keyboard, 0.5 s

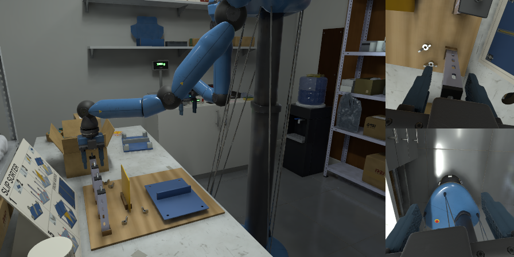R -31 385 1688, 0 100 0, 80 0 60, 94. L -403 445 1012, 0 100 0, -91 0 -42, 53. Base. Camera 573, 0 28 96, 100 0 0

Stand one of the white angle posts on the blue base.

L> d1 x40
